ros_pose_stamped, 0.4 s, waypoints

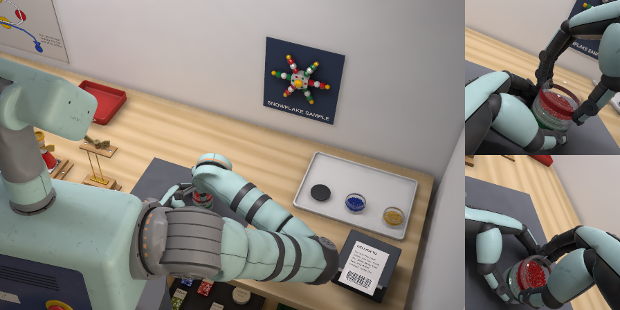R 406 -139 54, -2 1 -100, 89 46 -1, 42, tips 12 10 105, 18 64 105, 3 65 105. L 405 -140 20, 18 -92 -34, -98 -19 -1, 43, tips 14 -13 104, 19 -68 105, 5 -68 105. Base. Camera -420 -426 1154, 65 16 -74, 23 -97 -1
right_pose: {position: {x: 0.4059, y: -0.1393, z: 0.0540}, orientation: {x: -0.522, y: -0.853, z: 0.002, w: 0.008}}
right_gripper: {position: 0.0419}
right_thumb: {thumb_x: 0.0117, thumb_y: 0.0101, thumb_z: 0.1045}
right_index: {index_x: 0.0180, index_y: 0.0641, index_z: 0.1053}
right_middle: {middle_x: 0.0032, middle_y: 0.0651, middle_z: 0.1055}
left_pose: {position: {x: 0.4046, y: -0.1400, z: 0.0195}, orientation: {x: 0.628, y: -0.524, z: 0.446, w: 0.364}}
left_gripper: {position: 0.0427}
left_thumb: {thumb_x: 0.0143, thumb_y: -0.0126, thumb_z: 0.1045}
left_index: {index_x: 0.0186, index_y: -0.0675, index_z: 0.1054}
left_middle: {middle_x: 0.0050, middle_y: -0.0682, middle_z: 0.1054}
base: {forward: 0.0000, left: 0.0000, turn_left: 0.000}

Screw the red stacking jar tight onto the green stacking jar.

right_pose: {position: {x: 0.4089, y: -0.1401, z: 0.0542}, orientation: {x: -0.789, y: -0.614, z: 0.000, w: -0.002}}
right_gripper: {position: 0.0272}
right_thumb: {thumb_x: 0.0153, thumb_y: 0.0348, thumb_z: 0.0995}
right_index: {index_x: 0.0172, index_y: 0.0490, index_z: 0.1023}
right_middle: {middle_x: 0.0031, middle_y: 0.0541, middle_z: 0.1025}
left_pose: {position: {x: 0.4055, y: -0.1391, z: 0.0180}, orientation: {x: 0.630, y: -0.521, z: 0.445, w: 0.366}}
left_gripper: {position: 0.0276}
left_thumb: {thumb_x: 0.0176, thumb_y: -0.0503, thumb_z: 0.0906}
left_index: {index_x: 0.0167, index_y: -0.0419, index_z: 0.0986}
left_middle: {middle_x: 0.0041, middle_y: -0.0536, middle_z: 0.1023}
base: {forward: -0.0001, left: 0.0000, turn_left: 0.000}
